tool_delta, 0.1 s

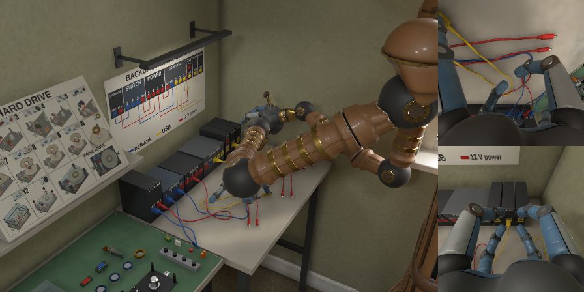R 126 843 1697, -76 45 47, 64 64 43, 43, tips 0 -31 179, 31 0 179, 0 31 179, -31 0 179. L 78 966 1313, -22 96 -17, 62 0 -79, 27, tips 0 24 163, 144 0 159, 0 -23 163, -146 0 157. Base. Camera 1011, 0 49 87, 100 0 0

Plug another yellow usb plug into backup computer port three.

R500500500500500500501t500500500i500500500m500500500r500500500 L494502495500498500499i503500495m500500500r500500500 B500500500
